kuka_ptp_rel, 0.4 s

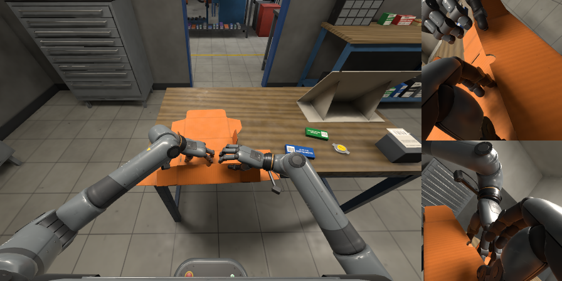R joints -4 30 -11 118 97 -54 -64, 466 -61 872, 23 66 -72, 23 68 70, 34, tips 16 24 123, 26 75 125, 6 75 124, -15 75 121. L joints 22 38 -39 112 57 -61 -41, 522 53 817, 25 -2 -97, -9 100 -4, 90, tips 14 7 123, 29 -101 125, 6 -98 125, -13 -42 59. Torso joints 639. Base. Head 0 49. Camera 124 1 1392, 66 0 -75, 0 -100 0

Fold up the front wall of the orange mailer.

R: PTP_REL {A1 -11.91, A2 -2.45, A3 5.26, A4 7.14, A5 8.95, A6 -1.02, A7 -8.40}
R: GRIP(50.2)
R: SET_thumb({thumb_x -0.2, thumb_y -4.3, thumb_z 0.0})
L: PTP_REL {A1 0.07, A2 -0.07, A3 -0.01, A4 -0.12, A5 0.04, A6 0.01, A7 -0.03}
L: GRIP(75.4)
L: SET_thumb({thumb_x -0.5, thumb_y -2.5, thumb_z 0.5})
L: SET_index({index_x 0.0, index_y 0.3, index_z 0.1})
L: SET_middle({middle_x 0.0, middle_y 1.0, middle_z 0.0})
SET_base({forward 0.2, left 0.0, turn_left 0.05})
